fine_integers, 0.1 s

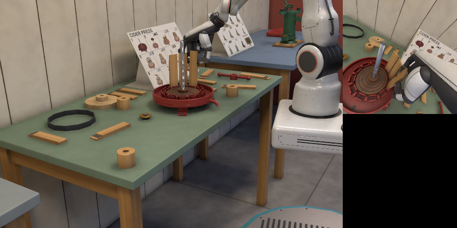R 557 -243 913, 6 14 -99, 97 -25 2, 17, tips 24 40 155, 24 92 156, 9 64 89, -14 60 80, -32 59 72. Base. Camera 92 1375 1302, 32 -89 -34, -95 -32 -3
55712,-24312,91278,-24199,-18731,-2085,1694,2443,3952,15462,2439,9193,15637,929,6358,8925,-1436,6045,7987,-3154,5925,7250,0,0,0

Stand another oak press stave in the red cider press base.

55710,-24255,91116,-24202,-18730,-2088,1623,2492,3899,15462,2438,9196,15639,926,6360,8915,-1447,6050,7986,-3088,5894,7312,25,-2,0
